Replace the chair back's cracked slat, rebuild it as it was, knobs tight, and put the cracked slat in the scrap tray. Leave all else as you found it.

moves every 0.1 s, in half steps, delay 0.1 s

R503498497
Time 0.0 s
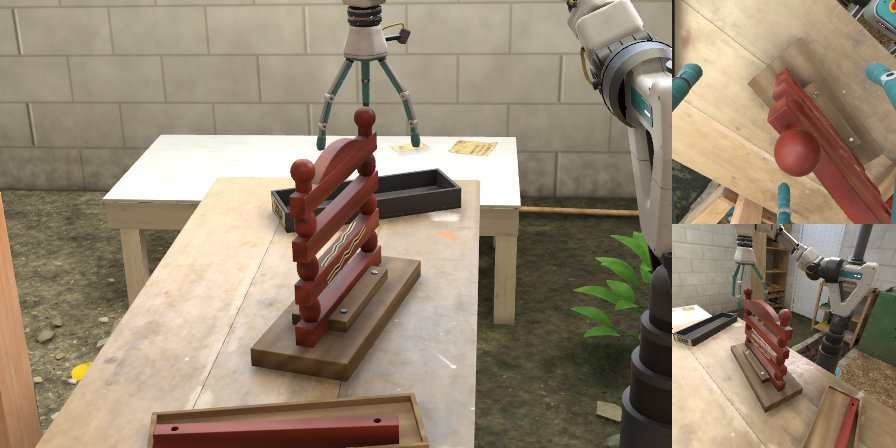C523 R509649713500600500500500400175t500404700i583548700m417548700e589563757

R503490497
R504474498e506482500
R504454498500500503500e508462497
R504438498e510446495
R503436497e505442494
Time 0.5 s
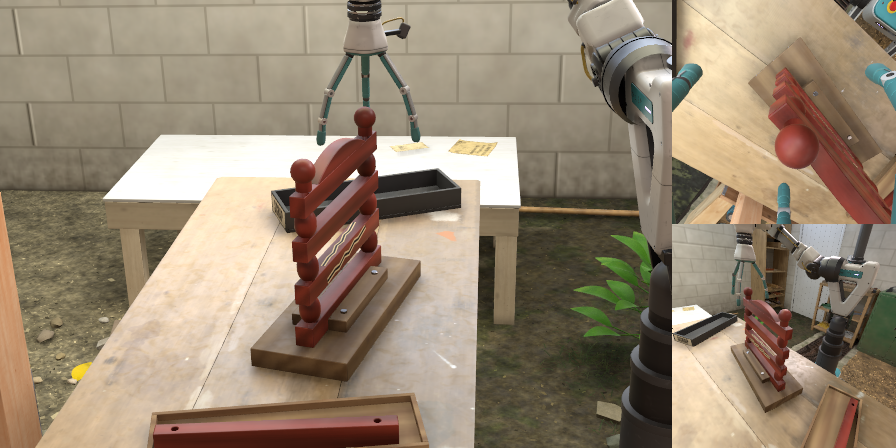C523 R509646713500600500500500400175t500404700i583548700m417548700e590560757

R500442497e501444493
R500454497501500498500e497450495
Re494464498
R501488498
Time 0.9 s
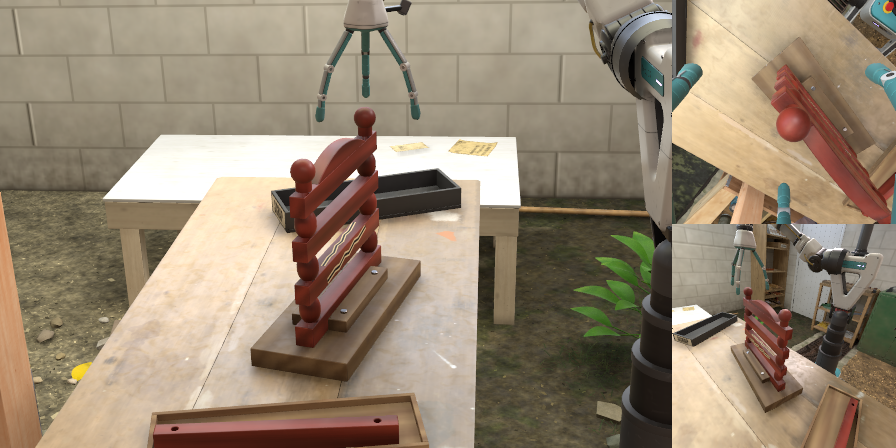C523 R509636713499600500500500400175t500404700i583548700m417548700e590549755

hold
hold
hold
R503496497
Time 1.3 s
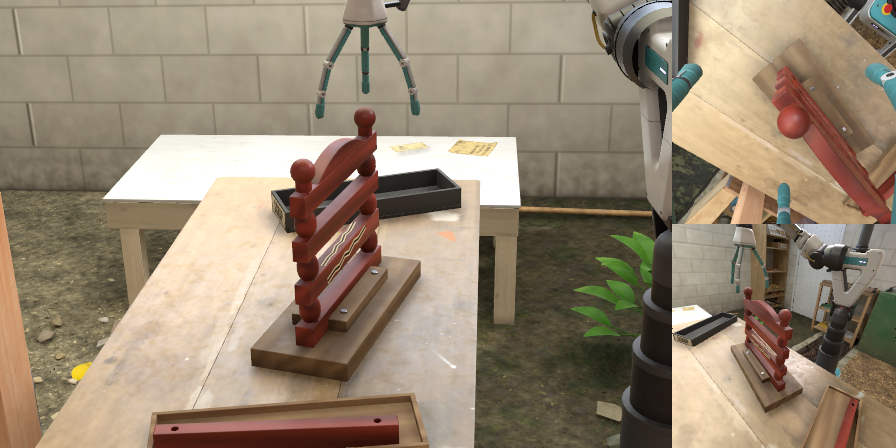C523 R509635713500600500500500400175t500404700i583548700m417548700e590546755

hold
R503494497500510500500t500506500i495497500m505497500
R503490497500524500500t500512500i490494500m510494500
R503486497500538500500t500512500i490494500m510494500
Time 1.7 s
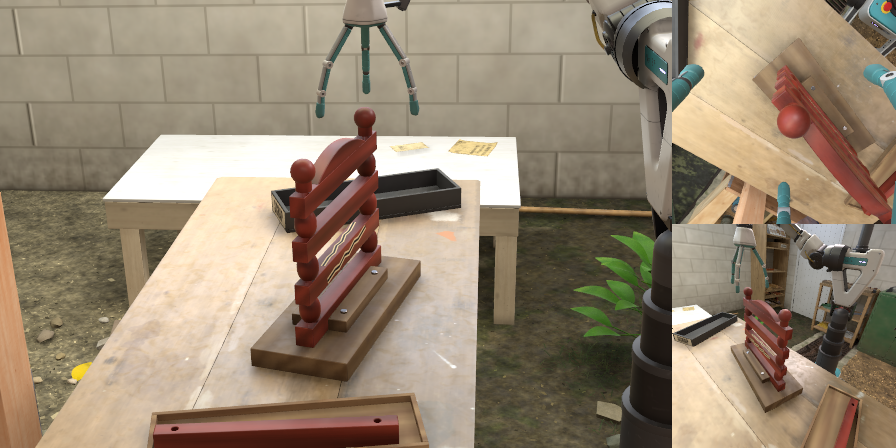C523 R509634713500600500497500400171t500408700i580546700m420546700e590546755

R501486498500544500500t500511500i491495500m509495500
R501486498500546500500t500511500i490495500m510495500
R503488497500546500500t500511500i491495500m510495500
R503486497500546500500t500511500i491495500m509495500
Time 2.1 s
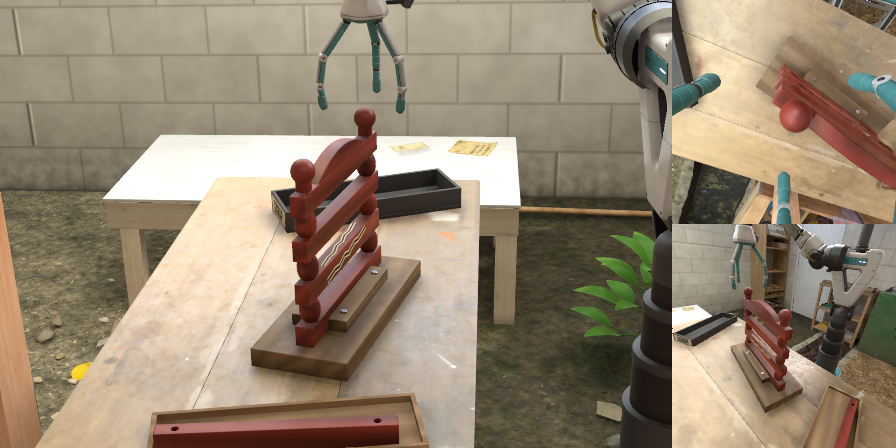C523 R509633713500600500474500403144t500422700i568539700m432539700e590543753

R503486497500546500500t500511500i491494500m509494500
R501486498500546500500t500511500i491494500m509494500
R501486498500546500500t500511500i490494500m510494500
R501486498500546500500t500511500i490495500m510495500
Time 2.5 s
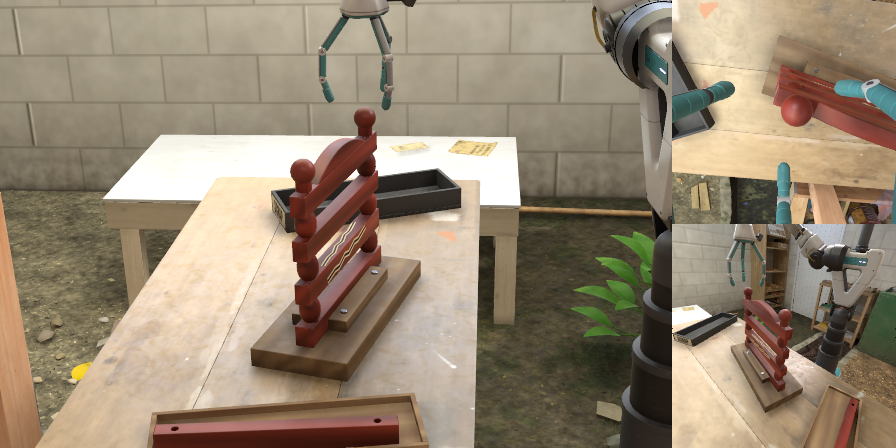C523 R509631713500600500445500417111t500439700i555531700m446531700e591540751

R504486498500546500500t500511500i490495500m510494500
R504486498500546500500t500512500i490494500m510494500e502506507
R504488498500546500500t500512500i490494500m510494500e501510511
R503490500500546500500t500512500i490494500m510494500
